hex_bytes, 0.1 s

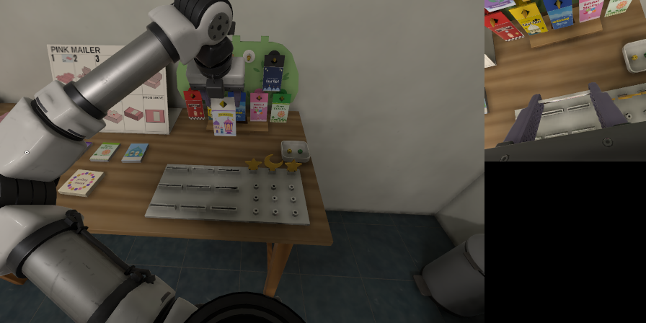R -48 252 475, 3 87 49, 100 0 -6, 60. Base. Camera 1243, 0 69 72, 100 0 0

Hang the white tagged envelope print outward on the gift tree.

91D86B84A80080F8027E3800800800
